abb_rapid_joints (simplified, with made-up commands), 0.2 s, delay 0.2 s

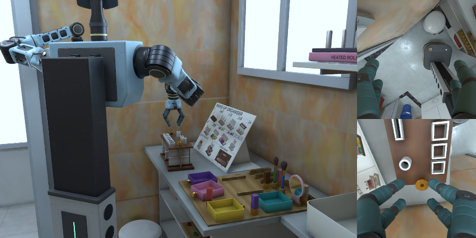R joints 56 11 -54 65 -134 91 100, 575 -79 187, 9 4 -100, -49 87 -1, 35, tips 19 -26 131, 19 26 131, -19 26 131, -19 -26 131. L joints 148 82 -122 122 110 -107 131, 353 336 450, 0 0 -100, 0 -100 0, 112, tips 19 66 131, 19 -66 131, -19 -66 131, -19 66 131. Torso joints 860. Base. Camera -952 -696 568, 91 35 -21, 36 -93 -1
T_ROB_R: MoveAbsJ [56.1,11.3,-54.4,64.6,-133.5,91.5,100.1], v10, fine, tool0;
T_ROB_R: g_MoveTo 35.4;
T_ROB_R: Set_thumb [18.6,-25.7,131.3];
T_ROB_R: Set_index [18.6,25.9,131.4];
T_ROB_R: Set_middle [-18.6,25.7,131.0];
T_ROB_R: Set_ring [-18.6,-26.2,130.7];
T_ROB_L: MoveAbsJ [147.5,82.0,-121.9,122.3,110.0,-107.2,131.2], v10, fine, tool0;
T_ROB_L: g_MoveTo 111.7;
T_ROB_L: Set_thumb [18.6,66.1,131.0];
T_ROB_L: Set_index [18.6,-66.1,131.0];
T_ROB_L: Set_middle [-18.6,-66.1,131.0];
T_ROB_L: Set_ring [-18.6,66.1,131.0];
Set_torso [860.2];
Set_base [0.0,0.0,0.0];

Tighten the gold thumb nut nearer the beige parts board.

T_ROB_R: MoveAbsJ [55.5,22.6,-58.2,78.0,-122.0,93.3,55.7], v300, fine, tool0;
T_ROB_R: g_MoveTo 35.6;
T_ROB_R: Set_thumb [18.7,-25.7,131.3];
T_ROB_R: Set_index [18.6,26.3,131.4];
T_ROB_R: Set_middle [-18.6,25.1,130.8];
T_ROB_R: Set_ring [-18.6,-25.7,131.0];
T_ROB_L: MoveAbsJ [147.5,82.0,-121.9,122.3,109.9,-107.2,131.2], v10, fine, tool0;
